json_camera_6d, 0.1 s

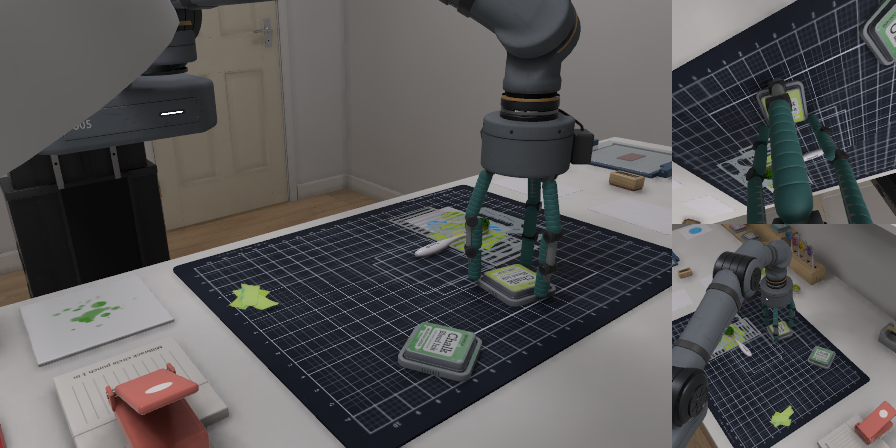R 228 60 706, 4 93 37, -59 32 -74, 82. Camera 352, -3 -93 -37
{"arm": {"position": [0.228, 0.060, 0.706], "rotation": [0.808, 0.193, -0.557, -0.588, 0.321, -0.742], "gripper": 0.082}}

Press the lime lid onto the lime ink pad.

{"arm": {"position": [0.227, 0.029, 0.694], "rotation": [0.808, 0.193, -0.557, -0.588, 0.321, -0.742], "gripper": 0.093}}
